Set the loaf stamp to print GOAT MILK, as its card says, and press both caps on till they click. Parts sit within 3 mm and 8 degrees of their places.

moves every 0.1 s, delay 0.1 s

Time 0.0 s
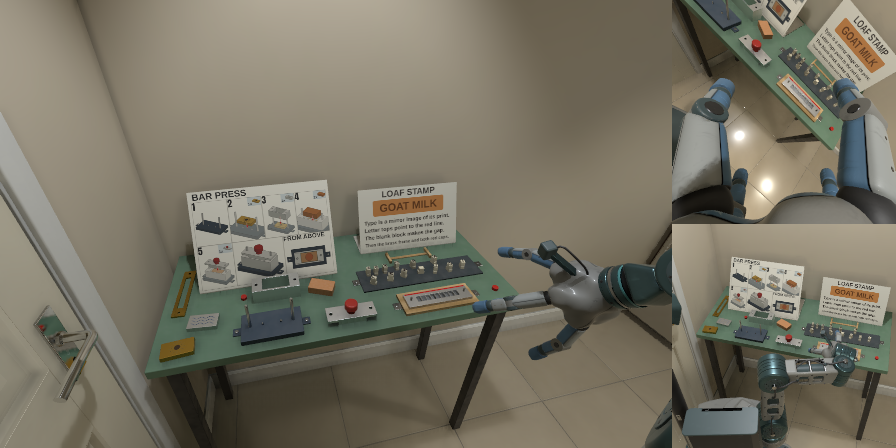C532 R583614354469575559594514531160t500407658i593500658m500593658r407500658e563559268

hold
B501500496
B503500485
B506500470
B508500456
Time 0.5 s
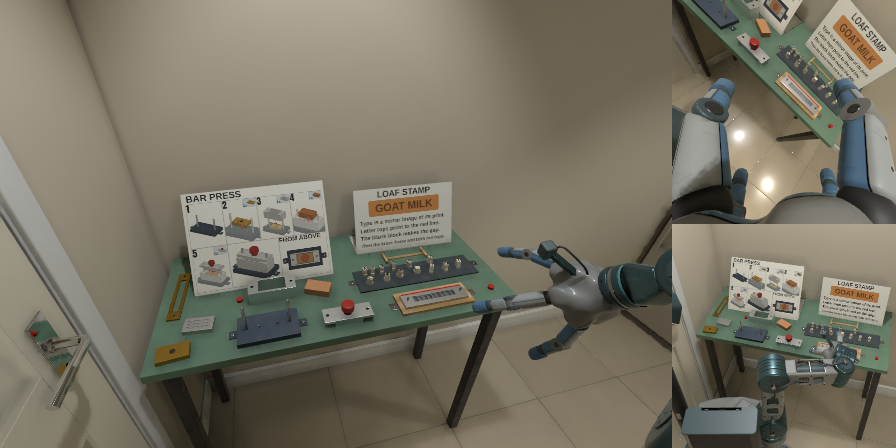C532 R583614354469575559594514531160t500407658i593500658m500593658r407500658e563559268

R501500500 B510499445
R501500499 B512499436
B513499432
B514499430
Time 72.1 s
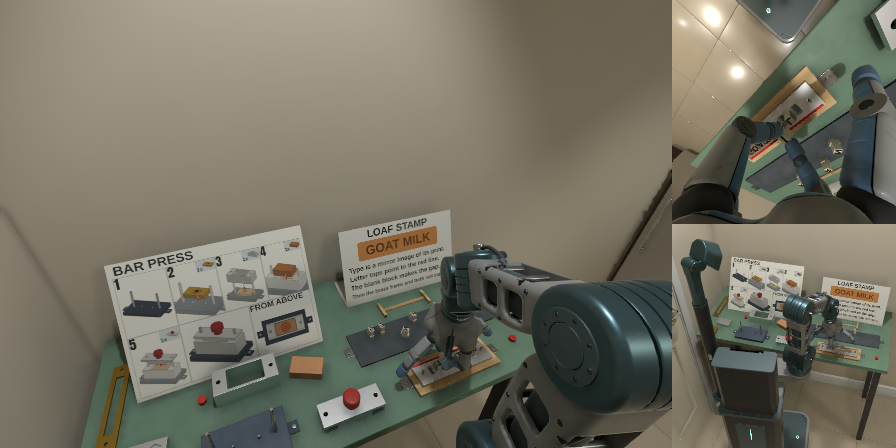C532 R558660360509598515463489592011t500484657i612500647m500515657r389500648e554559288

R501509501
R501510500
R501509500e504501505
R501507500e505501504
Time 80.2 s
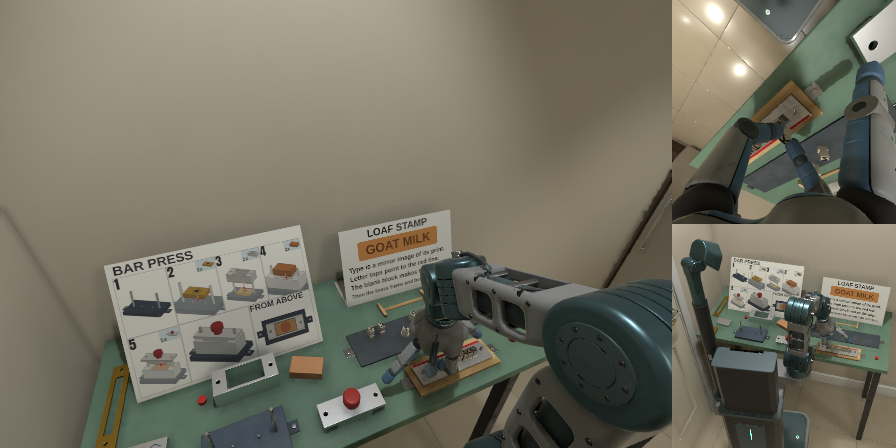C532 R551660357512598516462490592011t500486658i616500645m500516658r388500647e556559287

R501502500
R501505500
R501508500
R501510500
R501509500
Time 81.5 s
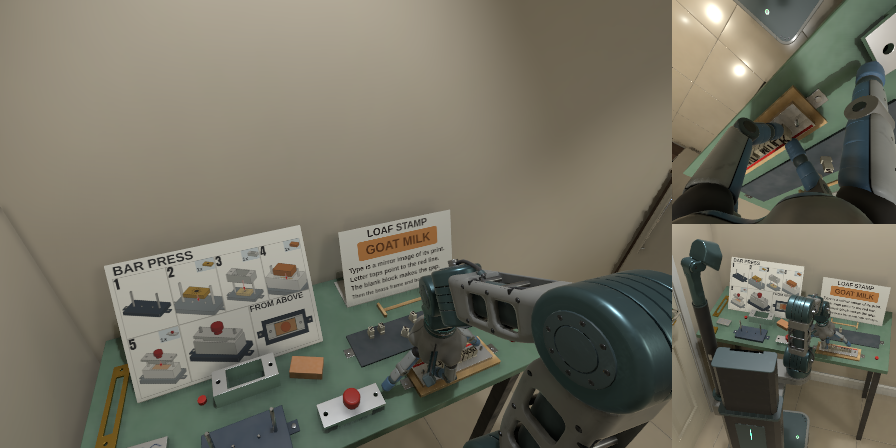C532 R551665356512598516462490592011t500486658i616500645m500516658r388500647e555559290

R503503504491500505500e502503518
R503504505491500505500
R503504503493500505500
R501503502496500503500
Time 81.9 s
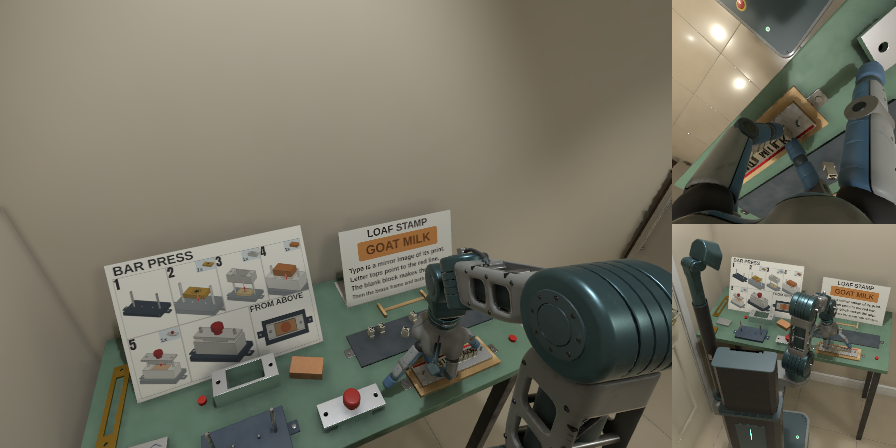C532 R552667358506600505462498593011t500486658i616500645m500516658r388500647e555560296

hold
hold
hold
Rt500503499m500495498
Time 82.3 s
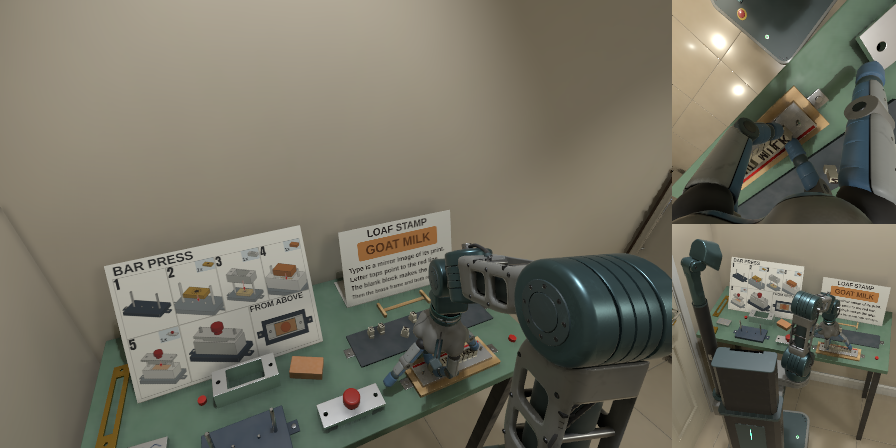C532 R552668358503600501462500593011t500486658i616500645m500516658r388500647e556560299

R500500500t500501499m500498499
R500499500t500499500m500501500
R500495500t500497500m500503500
R500488500t500495500m500505500
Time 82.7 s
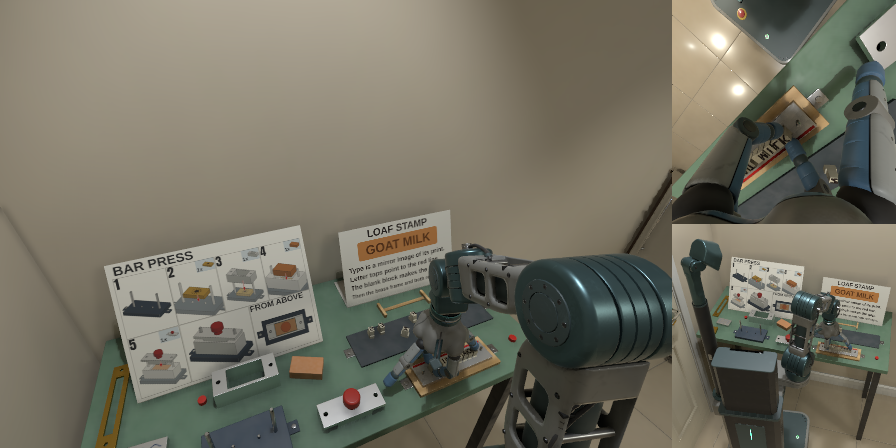C532 R552667358503600501462500593013t500485658i616500645m500517658r388500647e556560298

R500483500t500492499i504500497m500508499r494500496
R500487500i506500495m500505499r492500494
R500494500t500497500i506500495r492500494
Ri505500496r493500494
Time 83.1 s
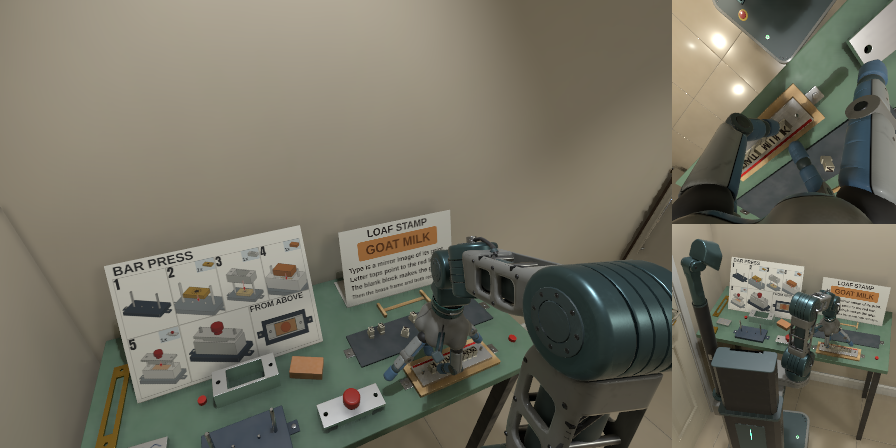C532 R552662358503600501462500593026t500477657i619500643m500523658r384500645e556560295

Rr495500496
Rr496500497
Ri501500499
hold
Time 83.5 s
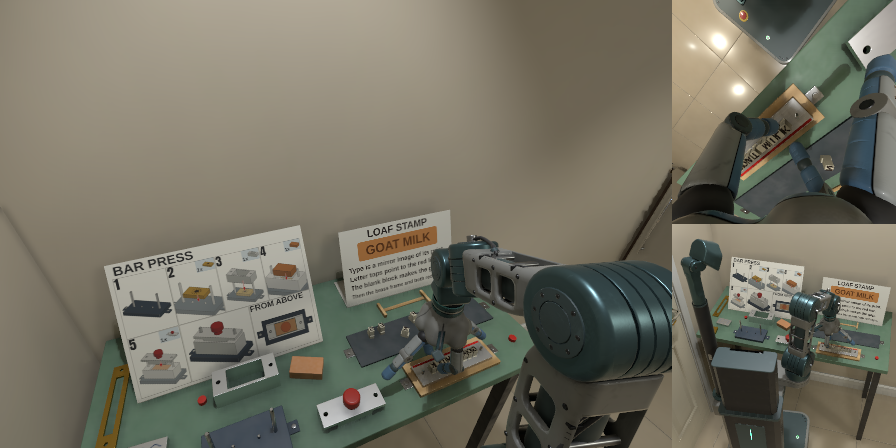C532 R552662358503600501462500593027t500477658i623500639m500523657r377500639e556559295

Rt500490503i496500503m500510504r504500504
Rt500467507i487500510m500532507r514500511
Rt500445503i477500515m500554504r524500516
Rt500445497i475500515m500558497r526500515
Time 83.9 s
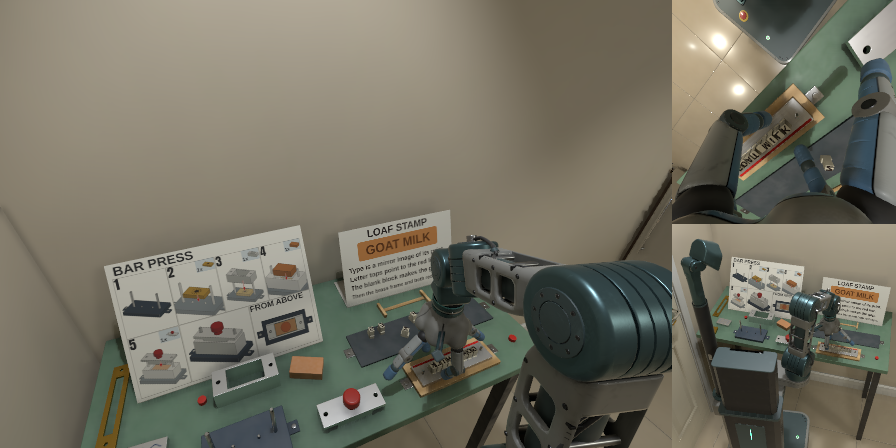C532 R552662358503600501462500593067t500455664i616500645m500542663r384500645e556559295

Rt500462493i481500510m500542493
Rm500523494
Rr504500502
Rt500498499
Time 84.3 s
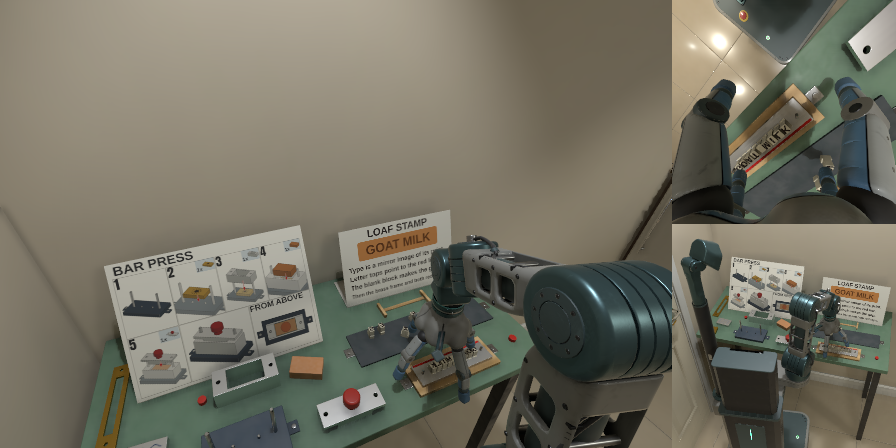C532 R552662358503600501462500593160t500407658i594500657m500593658r406500657e556559295

R499499500t500505500i493500501m500495500r507500501
R497496500t500512500i487500500m500488500r512500500
R493492500t500511500i488500500r512500500
R483481499501498501500t500510499i489500499m500490499r510500499
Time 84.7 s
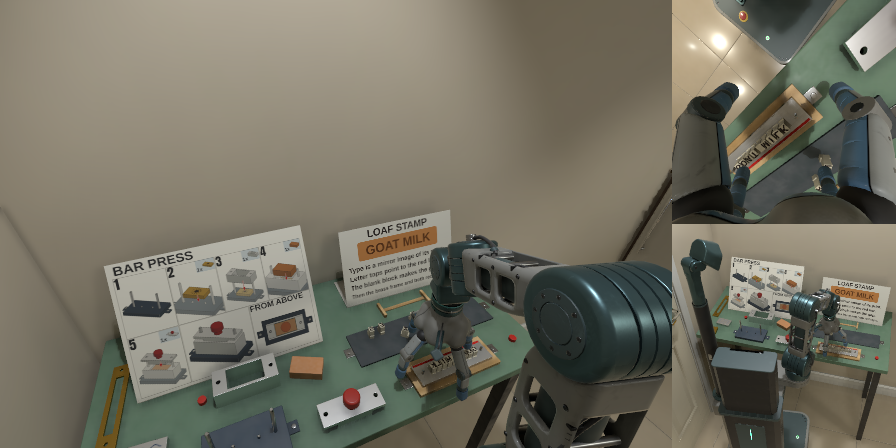C532 R551660358503600501462500593147t500418658i583500658m500584658r417500658e556559294

R471469498502496501500t500511500i489500500m500490500r511500500
R457463496505494503500t500511500i488500500m500489500r511500500
R446465495508493505500t500512500i488500500m500489500r512500500
R440474494511492507500t500511500i489500500m500490500r511500500
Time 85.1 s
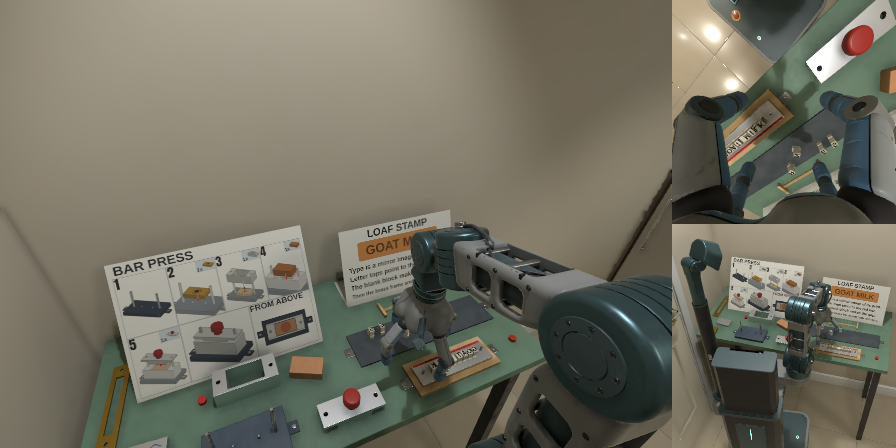C532 R534646356499600509455491589121t500431658i570500658m500572658r429500658e557559285

R437484494513492508500t500511500i488500500m500489500r511500500
R435492493514491509500t500512500i488500500m500489500r511500500
R435495493515491509500t500512500i488500500m500489500r512500500
R436497493516492508500t500512500i488500500m500489500r512500500e508501515
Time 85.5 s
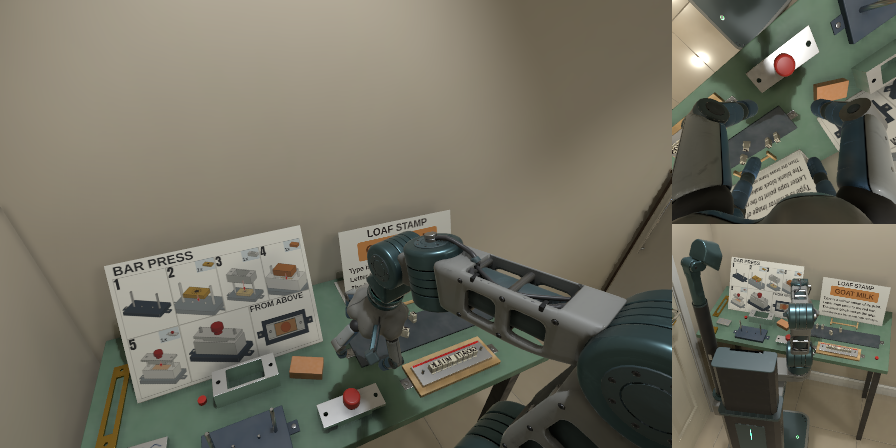C532 R506641354486595529447468579094t500446658i556500658m500559658r442500658e562560284

R436497493516492507500t500512500i488500500m500489500r512500500
R435497493514492506500t500505500i490500500m500488500r512500500
R434498495511492504500t500505500i495500500m500494500r505500500
R435499495508492501500t500502500i496500500m500494500r505500500
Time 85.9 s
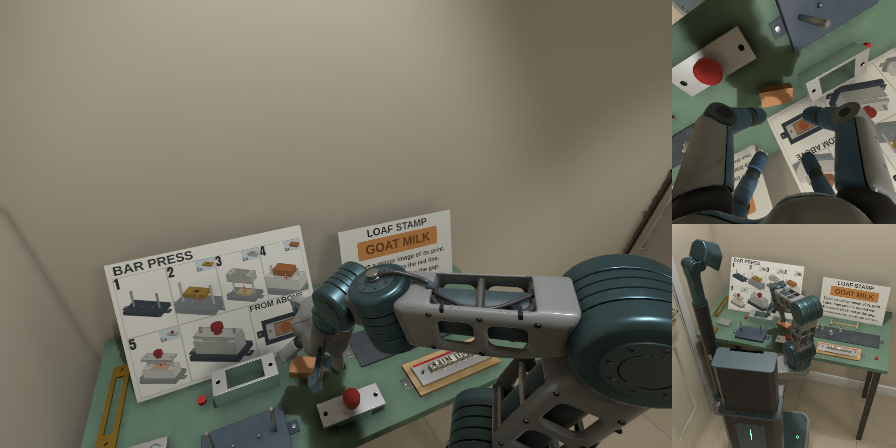C532 R482639352475587543443451566073t500455658i545500658m500548658r454500658e560559293

R435499494505492499500t500504499i496500499m500495499r504500499
R434500495501493496500t500508498i487500497m500487497r513500497
R434502495498493494500t500499500i499500500m500498500r501500500
R434503495494492492500t500497501i503500501
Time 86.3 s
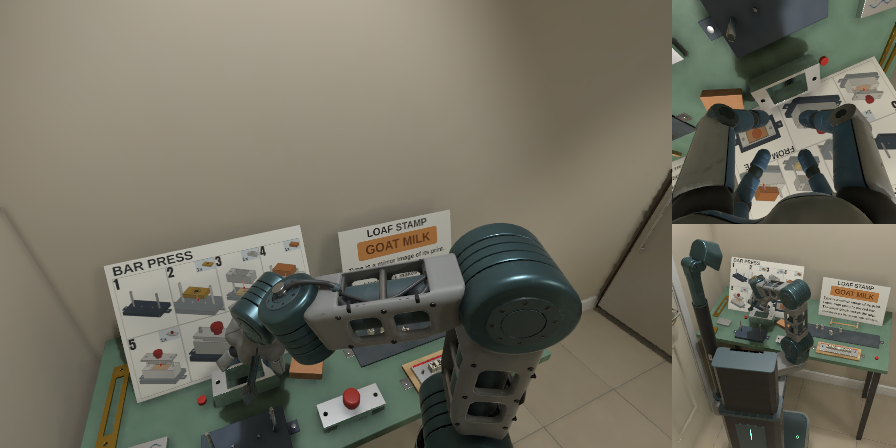C532 R450639349474587543433452557057t500462657i536500656m500538657r463500656e531559306

R435503496491492491500t500496501i506500501m500504501
R434503496489492490500
R434503496487492489500
R434503497486492489500
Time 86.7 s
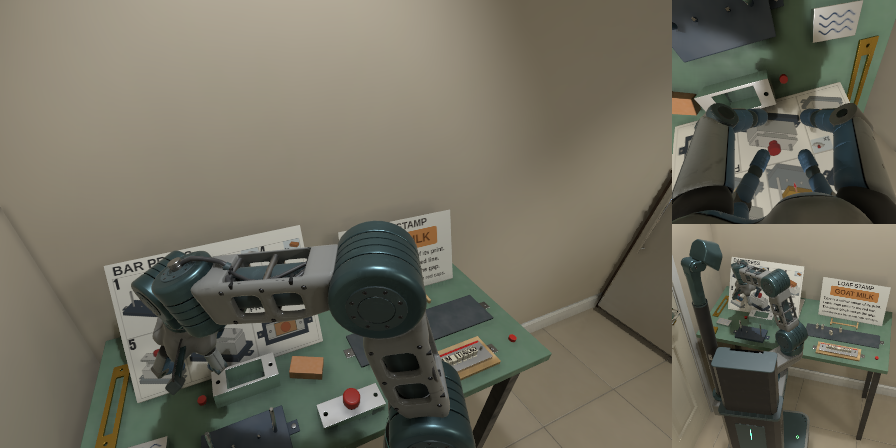C532 R426641347483594528422470555065t500458658i542500657m500542658r458500658e508563311

R434504497487492490500e421530517
R434504496488492492500
R436504496489492493500
R443504497491493495500
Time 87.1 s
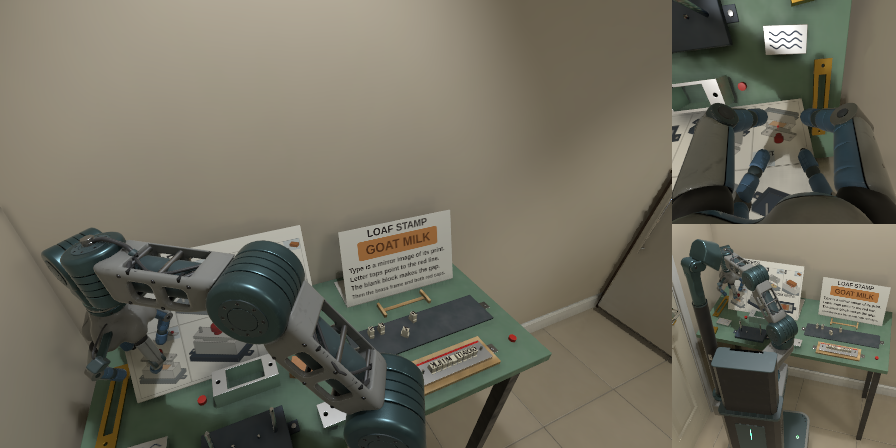C532 R398642345496600508413493549065t500458658i542500657m500542658r458500658e473574319

R452506498494494497500
R468512499498496500500
R480520499500498501500
R491527500
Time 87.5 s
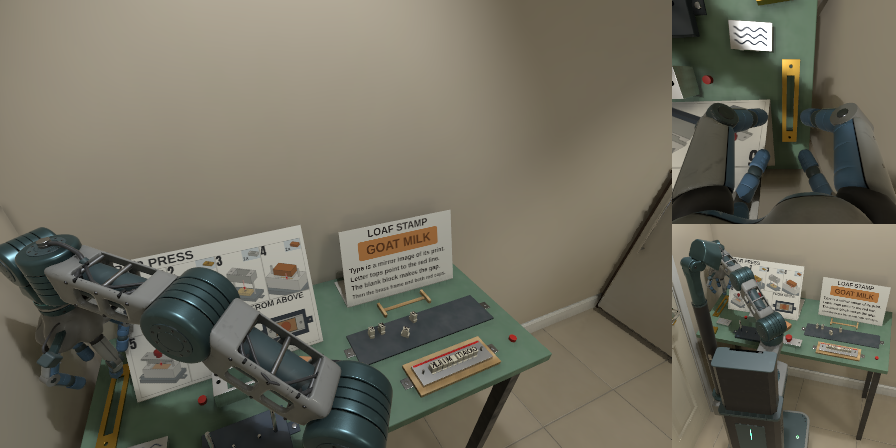C532 R380648343501600500409501542065t500458658i542500657m500542658r458500658e448590322

R497532501500500501500e499540507
R500532501
R501529503r495500501
R500522506r491500502
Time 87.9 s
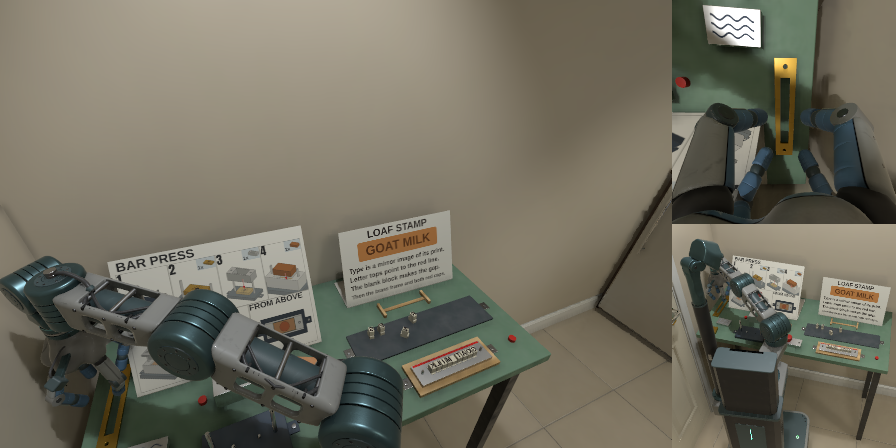C532 R379659342500600502409499541065t500458658i542500657m500542658r466500656e447599323

R503519509r488500502
R511523507r487500502
Rr488500501
hold
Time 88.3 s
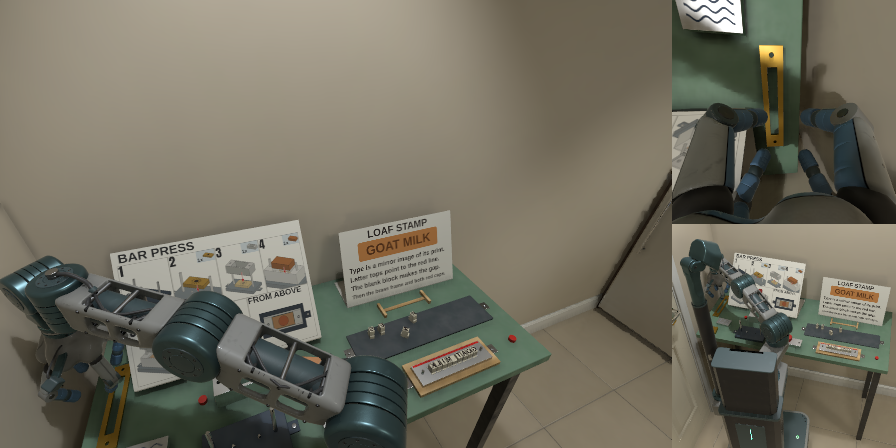C532 R374657344491599505410490542065t500458658i542500657m500542658r457500658e449599323

hold
R509514500
R496494498r504500500
Rr506500500
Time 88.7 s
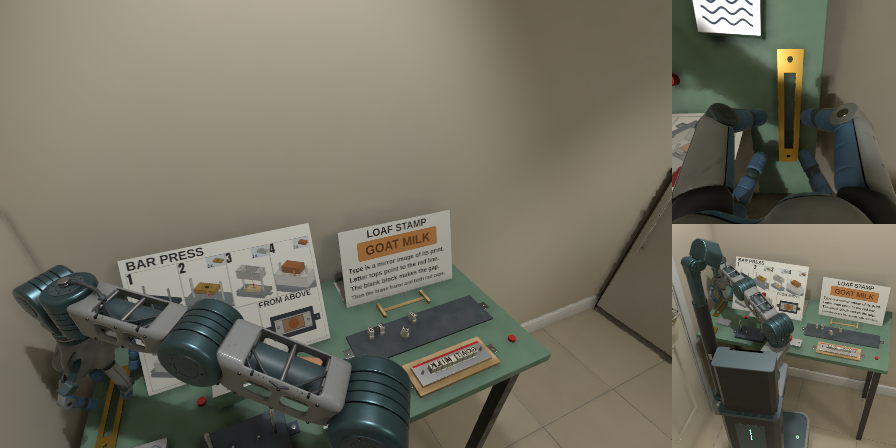C532 R380664344500600500409500542065t500458658i542500657m500542658r452500658e448606324

R498499500
R499498500
hold
R499499500
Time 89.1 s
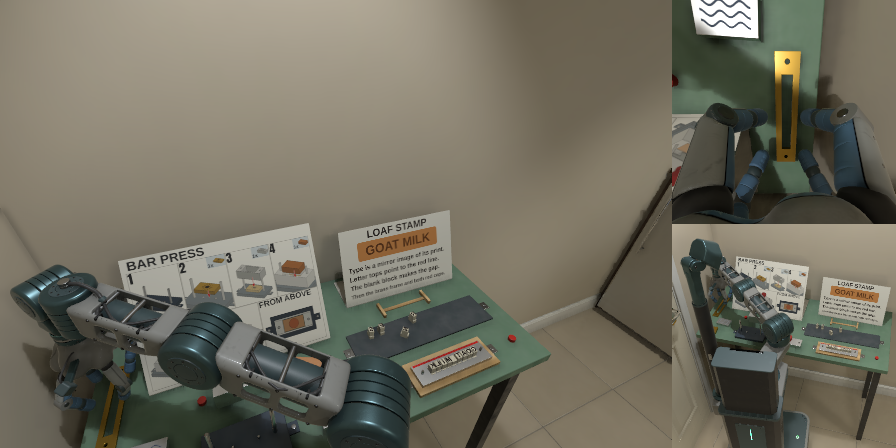C532 R379664343500600500409500542065t500458658i542500657m500542658r457500658e448607324

R500498501
hold
hold
hold
R500500498
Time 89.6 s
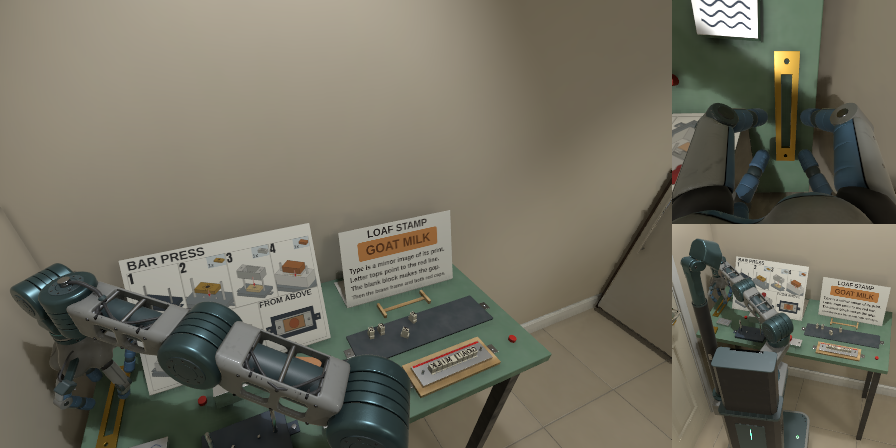C532 R379663344500600500409500542065t500458658i542500657m500542658r457500658e448607324

R500500495
R501503493
R501507493
R501514495
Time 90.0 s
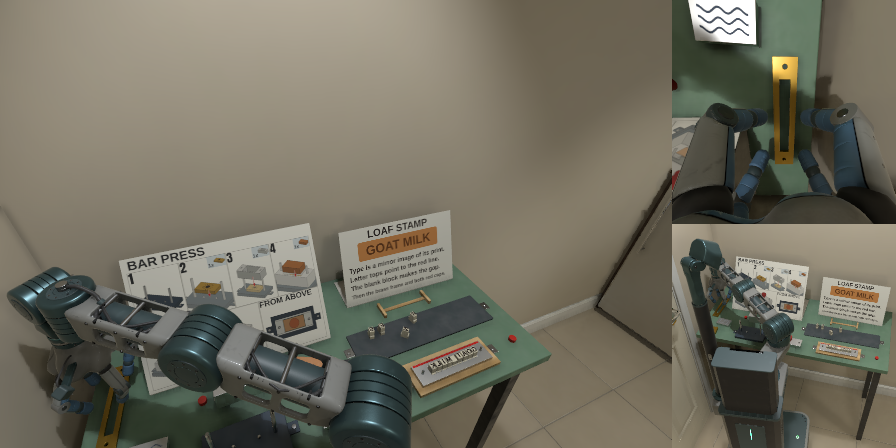C532 R379664342500600500409500542065t500458658i542500657m500542658r457500658e448607323

R500518498
R500518500
R500515500
R500509500
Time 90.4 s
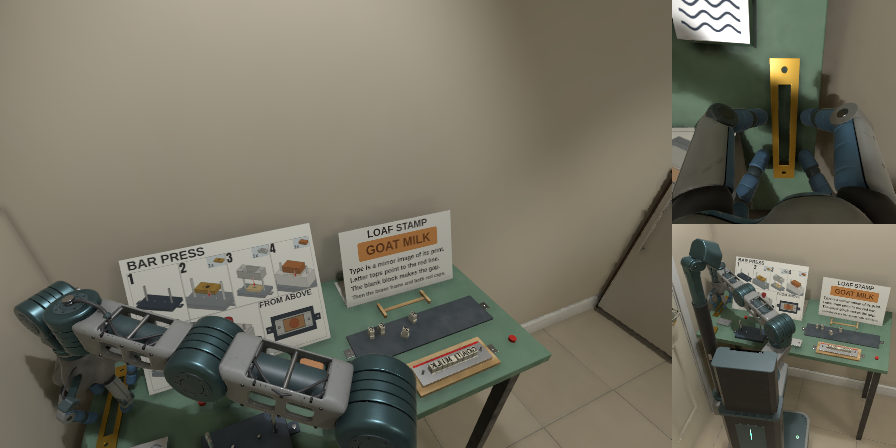C532 R379671341500600500409500542065t500458658i542500657m500542658r457500658e449613323

hold
R500501501
hold
hold
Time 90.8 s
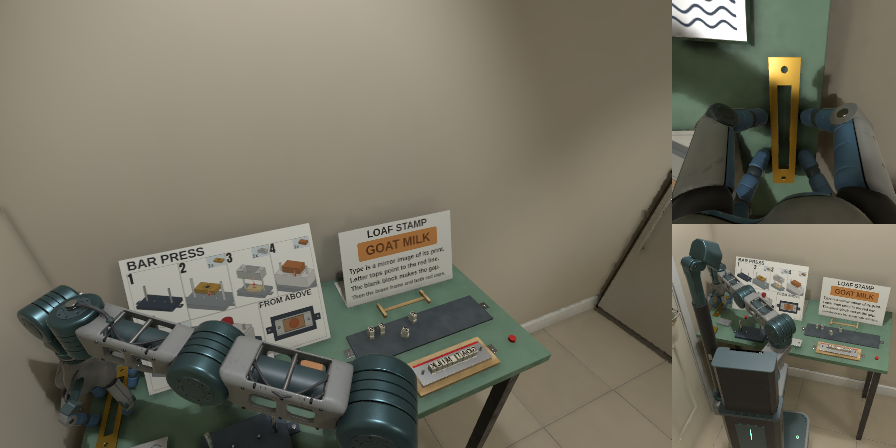C532 R379673341500600500409500542065t500458658i542500657m500542658r457500658e449616323

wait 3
R501500500
R501501500
R501501500
hold
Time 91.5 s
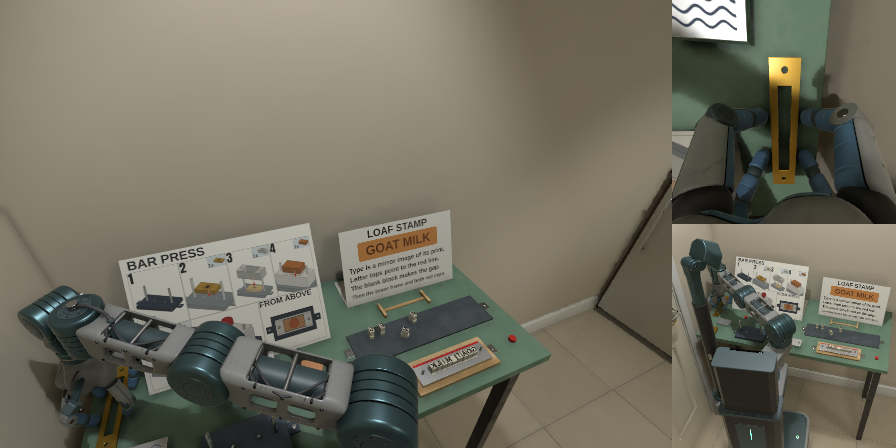C532 R379673341500600500409500542065t500458658i542500657m500542658r457500658e449616323

hold
Rt500505500i495500500m500495500r506500500
R500501500
R500502500t500505500m500495500r506500500
Rt500505500i495500500m500495500r506500500
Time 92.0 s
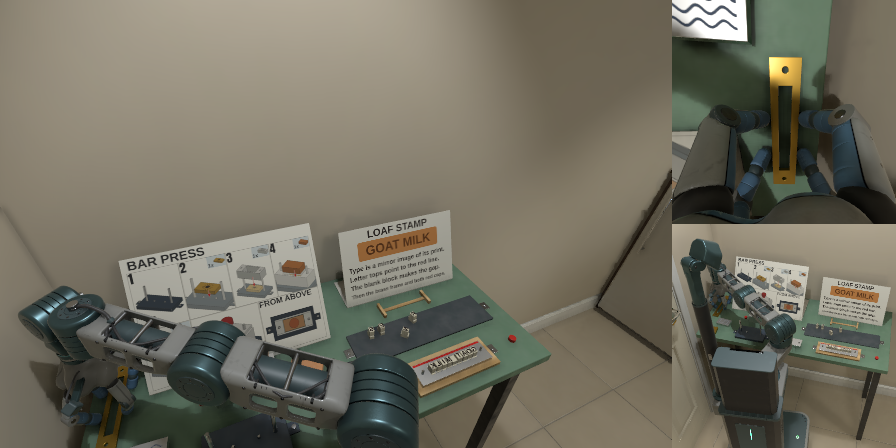C532 R380673341500600500409500542057t500462658i538500657m500538658r461500658e449616323

Rt500505500i495500500m500495500r506500500
Rt500505500i500500501m500499500r506500500
Rt500501500i501500500r502500500
Rt500503499i495500498m500494498r505500498
Rt500505498i490500497m500490497r508500497
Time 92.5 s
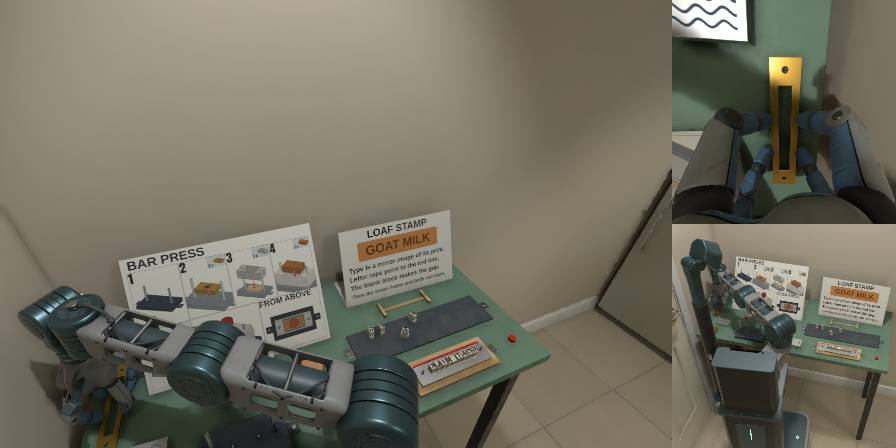C532 R379673341500600500409500542050t500467658i536500657m500536658r466500658e449616323

hold
Rr507500498
Rt500504499i494500498m500494498r507500498
Rt500504499i493500498m500493498r508500498
R500502500t500505498i492500497m500492497r509500497
Ri491500497m500490497r510500496
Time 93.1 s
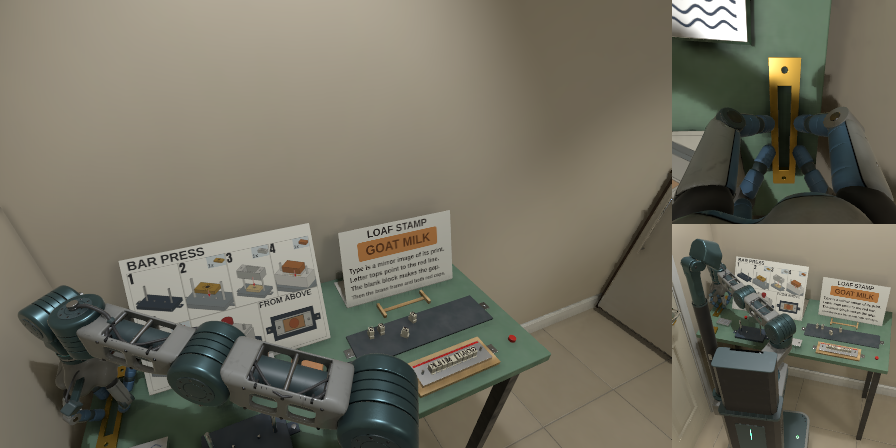C532 R379673341500600500409500542041t500470656i531500656m500530656r470500656e449616323

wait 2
R500500500
R500499501
R500498501
R501497500
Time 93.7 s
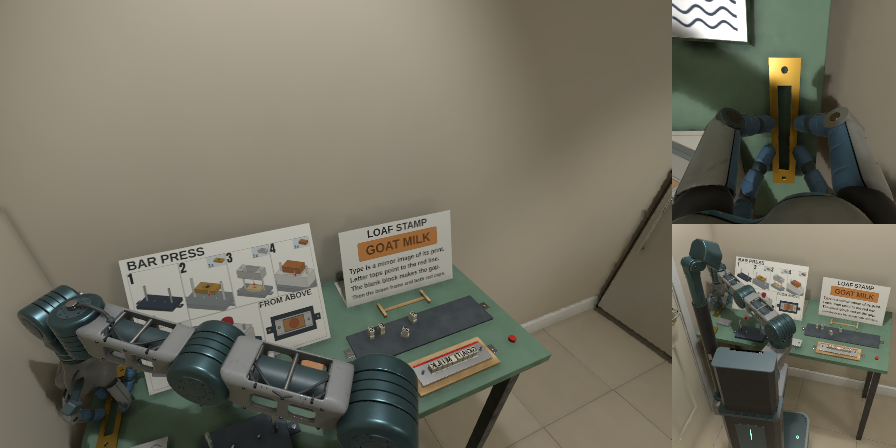C532 R380673341500600500409500542041t500470656i531500656m500530656r470500656e449616323

R502493498
R503487494
R507478485
R511469476
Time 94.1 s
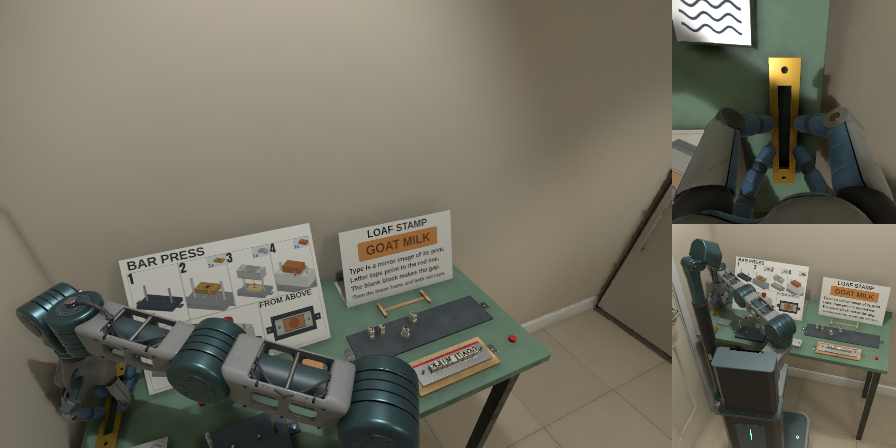C532 R380670340500600500409500542041t500470656i531500656m500530656r470500656e450614323

R516461468
R518457463
R518457465
R518459472
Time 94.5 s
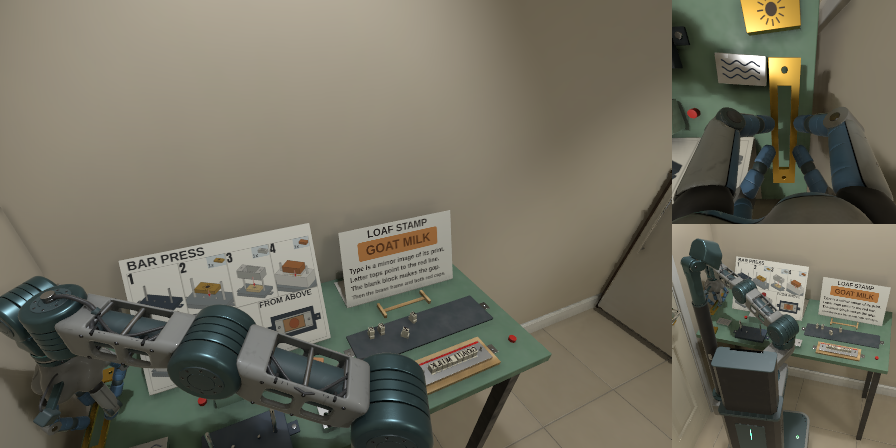C532 R387653325500600500409499542041t500470656i531500656m500530657r470500656e459594314

R520466484500501500500
R526474495501502500500
R538483506503504501500
R549490511505508503500
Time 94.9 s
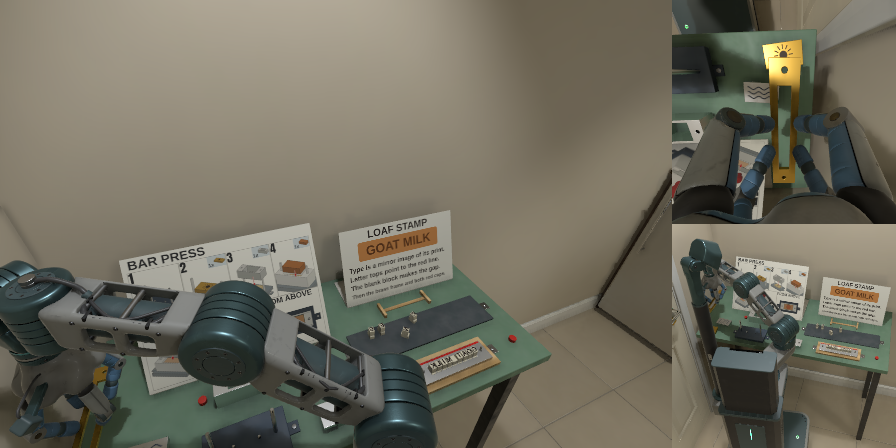C532 R397640320499600502410498544041t500470656i531500656m500530657r470500656e472579312

R558493513508514506500
R563494514510518508500
R564495515510522509500
R564495517510524510500
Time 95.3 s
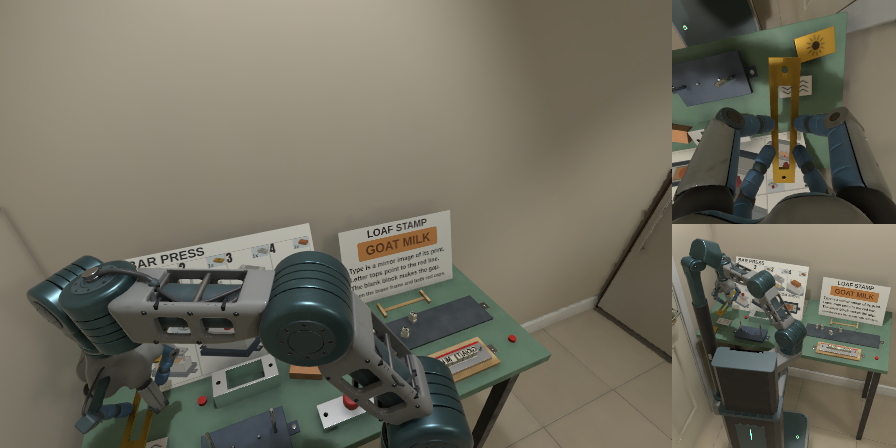C532 R418638325492599513420485558041t500470656i531500656m500530657r470500656e494570309

R563495518509524512500e570477491
R563495518509523513500e569478497
R563497520507522513500e567485502
R562497521505522513500e566493504
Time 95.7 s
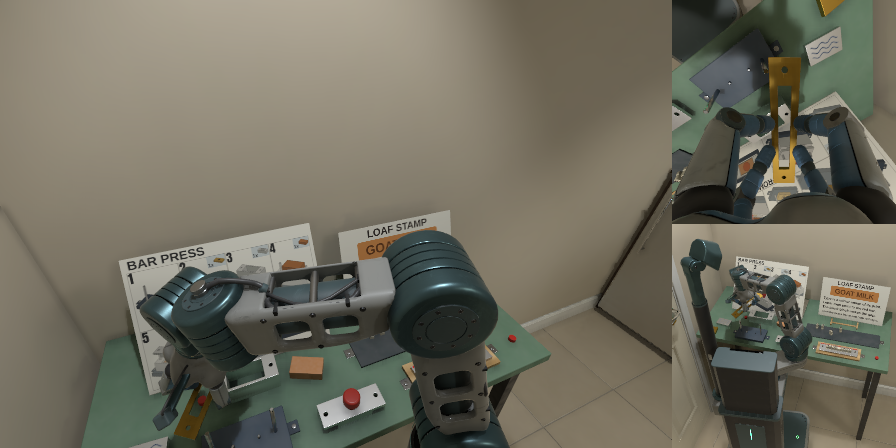C532 R445636333481593532449463578041t500470656i531500656m500530657r470500656e525560305

R562498521502522513500e564500499
R562499521500522512500
R562499520496522510500
R562500519493522509500e549507464
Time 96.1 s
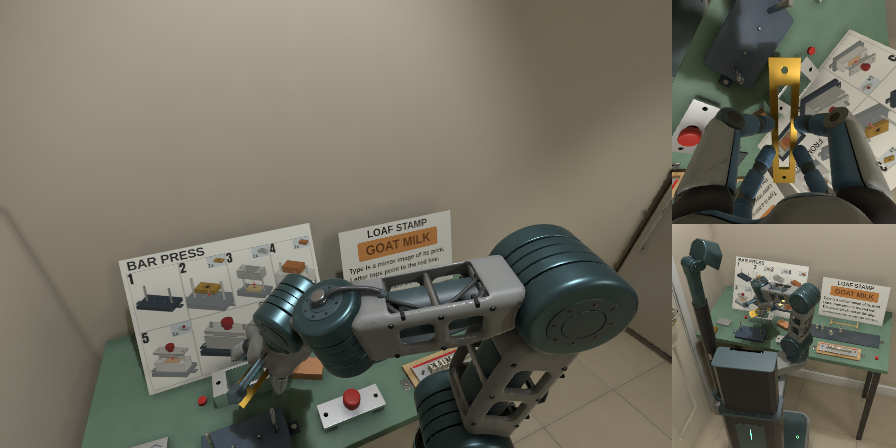C532 R471636343475587543485453587041t500470656i531500656m500530657r470500656e553559303

R562501518490522507500e536507454
R563501517489522505500e520505450
R562501517488520503500
R563502516487518502500
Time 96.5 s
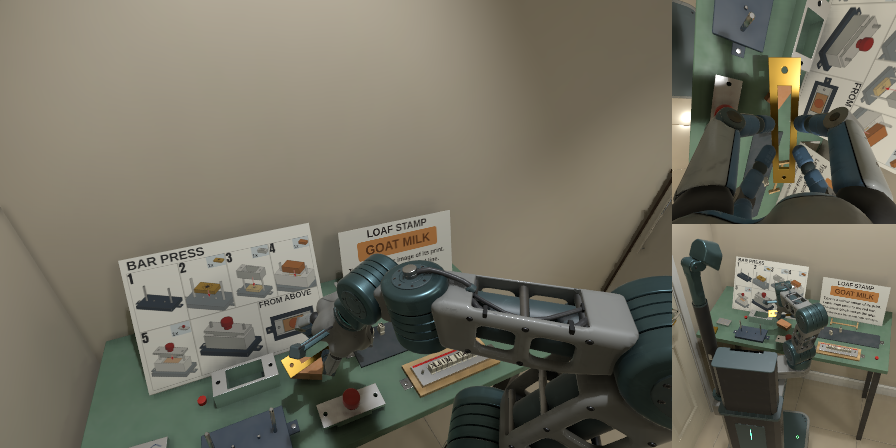C532 R501636352479590538524467591041t500470656i531500656m500530657r470500656e568562280

R564503514488514500500
R565505513490510497500
R565510512491506495500
R565517511492503495500
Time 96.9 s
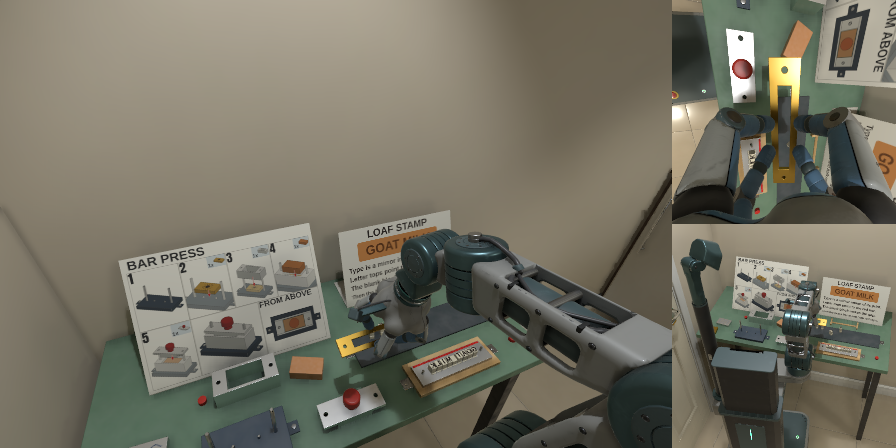C532 R525638357485595527539481590041t500470656i531500656m500530657r470500656e561561274

R564527510493501495500
R561535509495500496500
R552538507497500497500
R541537505
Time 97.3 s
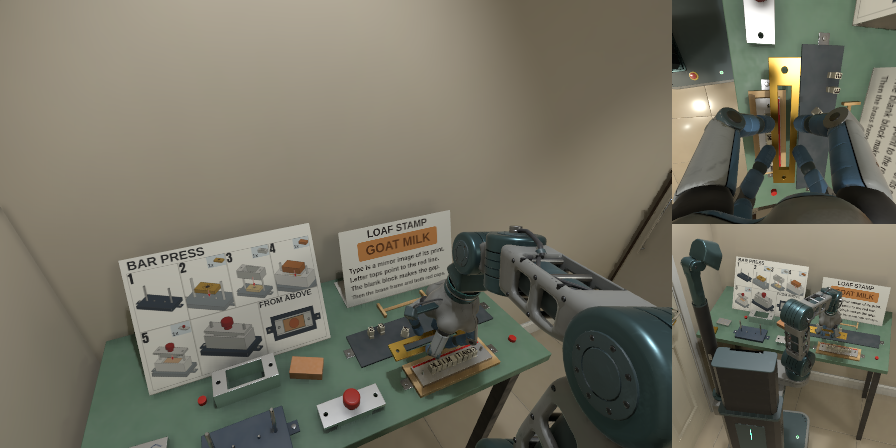C532 R553649361491598516540488591041t500470656i531500656m500530657r470500656e557559283

R527529503
R514520502501500498500
R505511501
hold
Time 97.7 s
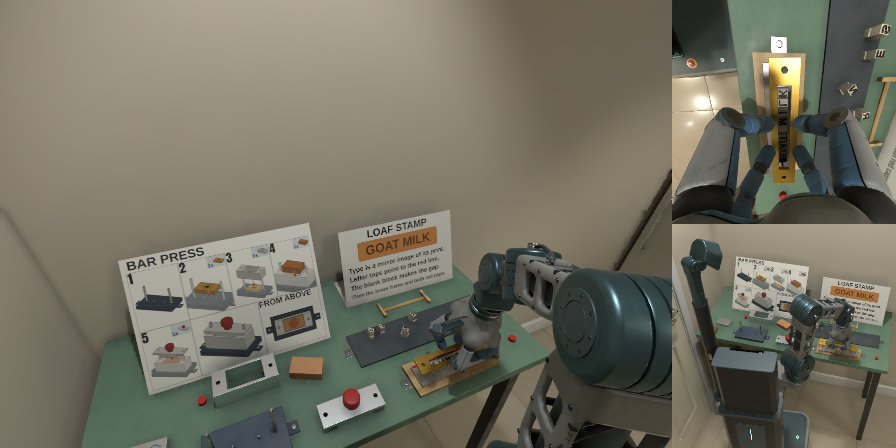C532 R566662362493599516540489591041t500470656i531500656m500530657r470500656e560559292

hold
R499499500
hold
hold
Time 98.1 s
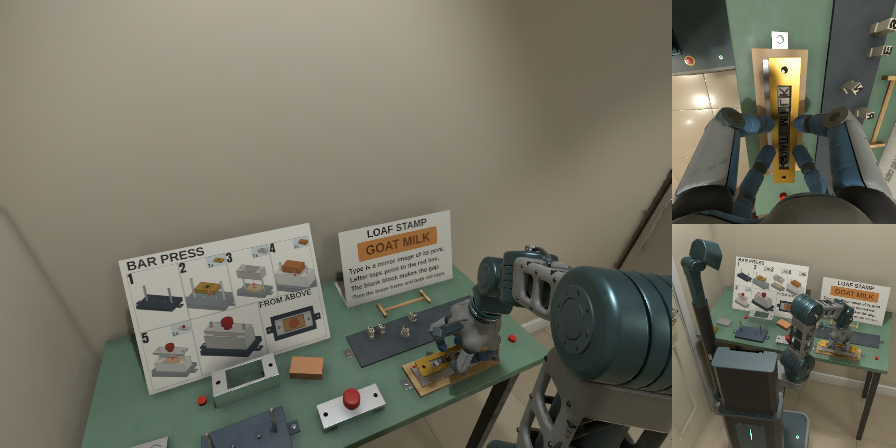C532 R566663362494599516540488591041t500470656i531500656m500530657r470500656e560559292

hold
R500500500
R501501500
R502502500
R501503500
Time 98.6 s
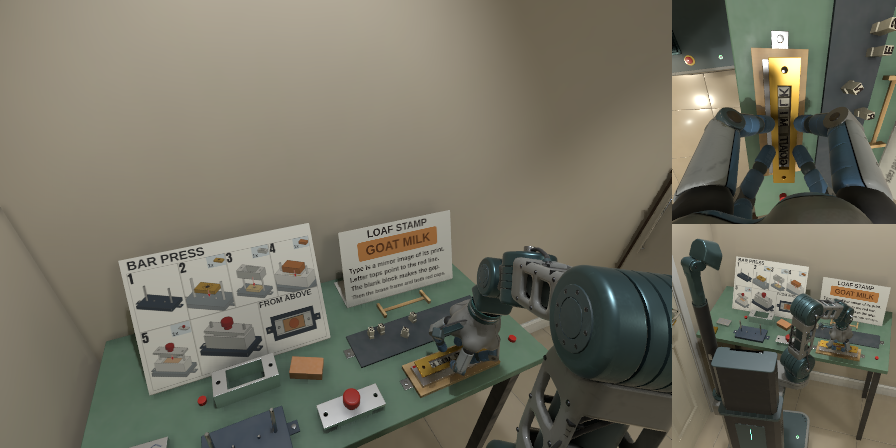C532 R566663362494599516540488591041t500470656i531500656m500530657r470500656e560559293

hold
R499501501
R499500502498500499500
R499500503494500497500
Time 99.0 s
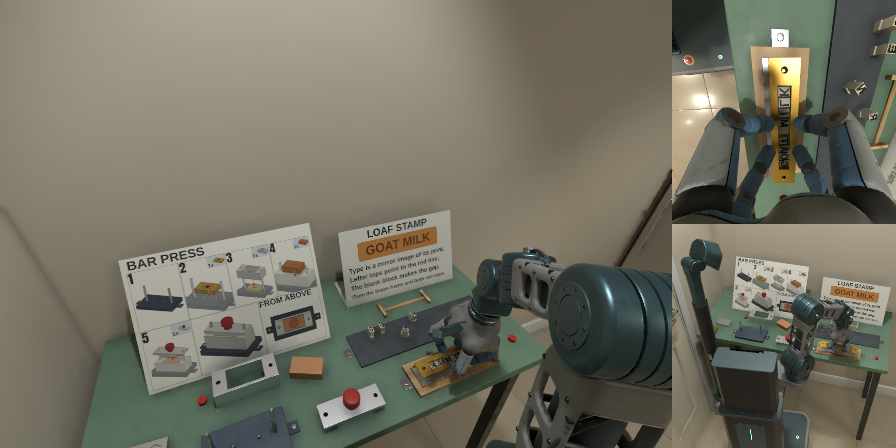C532 R566664363494599516540488591041t500470656i531500656m500530657r470500656e560560293

R498500503491500496500
R498501503489500496500
R499501502491500497500
R500501501
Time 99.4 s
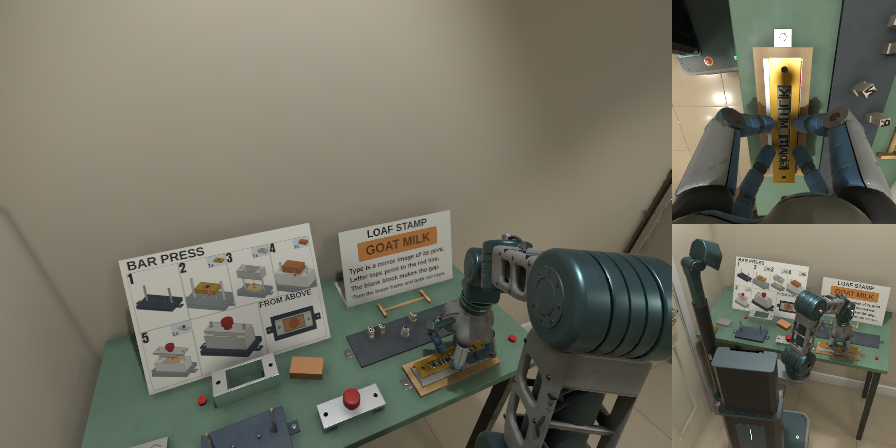C532 R566665363499600502540498592041t500470656i531500656m500530657r470500656e559560301

R500501499499500499500
Re503502499
R500501500
hold
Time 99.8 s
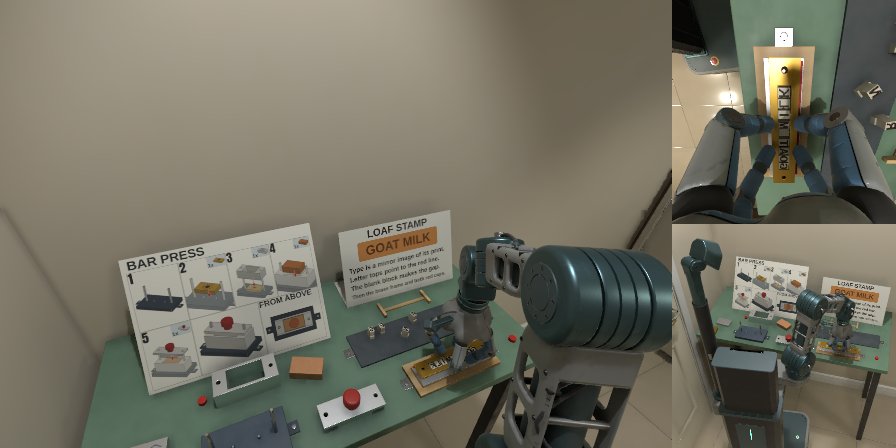C532 R566666363500600500540500592041t500470656i531500656m500530657r470500656e559561303

R500502500
R500503500
R500504500
R499504500
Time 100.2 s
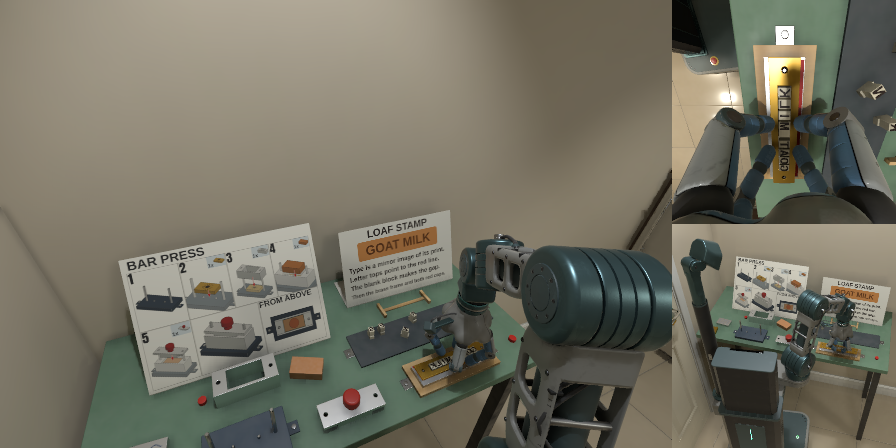C532 R566667363500600500539500592041t500470656i531500656m500530657r470500656e559561303

hold
R500500500
R500500500
hold
hold
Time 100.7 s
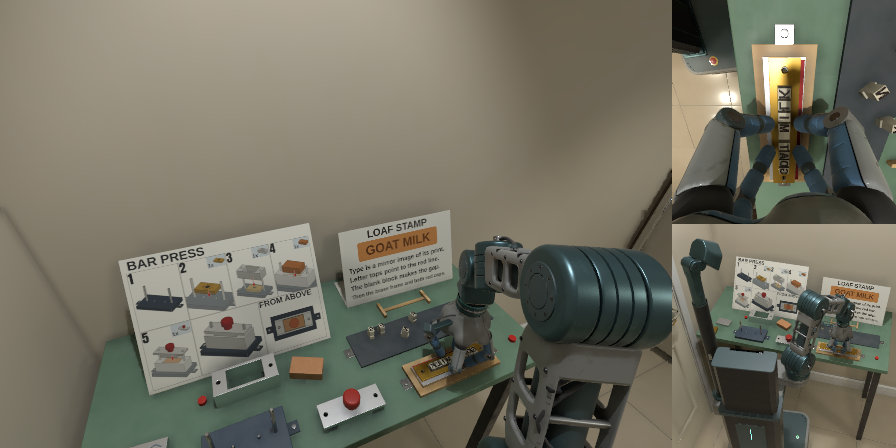C532 R566668363500600500539500592041t500470656i531500656m500530657r470500656e559562304

R500500500t500504499i492500498m500492497r508500497
Rt500499500i498500499m500498499r502500499
R500498500t500494501i504500501m500504501r495500501
R500495500t500493501i507500501m500507501r493500501
R500487500t500494501m500507501r493500501
R500482500
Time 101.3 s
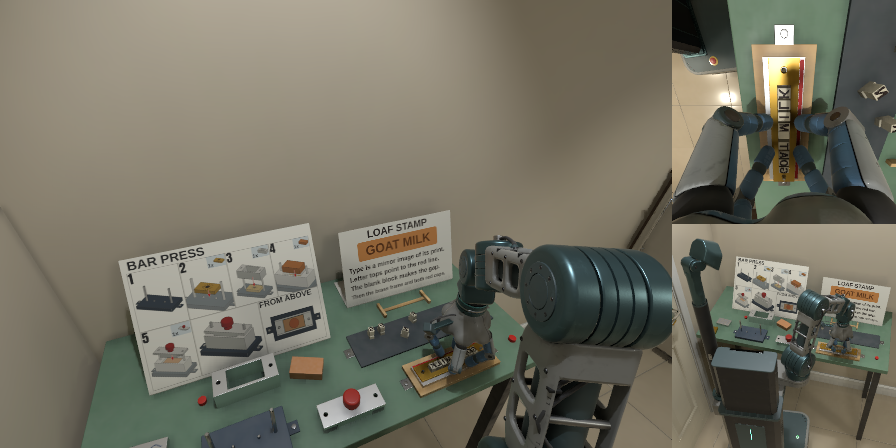C532 R566667363500600500540500592051t500465657i535500657m500534657r466500657e559561303

R504485502
R510492504
R521497509
R533499514500499500500
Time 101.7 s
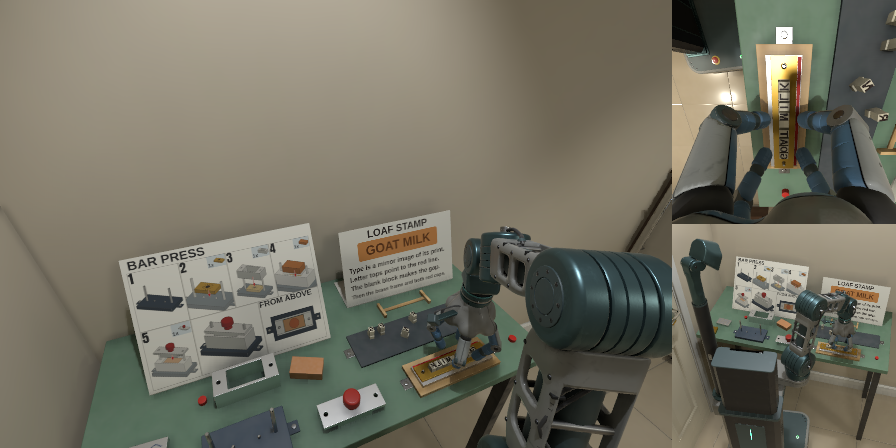C532 R569661365500600500539500592055t500463657i537500657m500537657r463500657e560561303

R545500519
R554500523
R557501524
R556501523
